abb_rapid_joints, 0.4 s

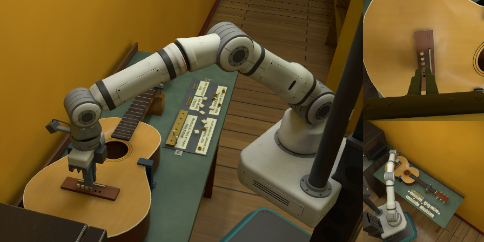R joints -68 48 61 0 71 40, 320 635 147, 0 0 -100, 47 -88 0, 8. Torso joints 429. Base. Camera -342 1083 940, 51 -61 -61, -74 -67 5
MoveAbsJ [-67.8,48.2,60.6,0.0,71.2,39.8], vmax, fine, tool0;
g_MoveTo 7.8;
Set_torso [429.1];
Set_base [0.0,0.0,0.0];

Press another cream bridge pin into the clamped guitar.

MoveAbsJ [-67.8,48.5,60.9,0.0,70.6,39.7], vmax, fine, tool0;
g_MoveTo 0.1;
Set_base [0.3,0.0,0.0];
